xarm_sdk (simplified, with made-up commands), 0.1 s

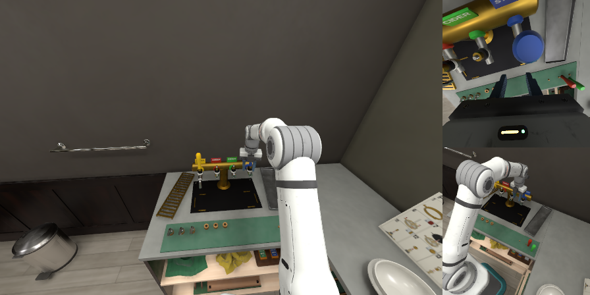R 665 95 270, 0 0 -100, 2 -100 0, 41. Base. Camera 12 162 806, 84 11 -53, 13 -99 0
arm.set_servo_cartesian([664.7, 94.6, 270.0, -179.8, -0.2, 0.9])
arm.set_gripper_position(317)
base.move(0.0, 0.0, 0.0)

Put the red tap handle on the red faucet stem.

arm.set_servo_cartesian([638.1, 45.7, 247.7, -179.8, -0.2, 5.9])
base.move(0.1, 0.0, 0.0)
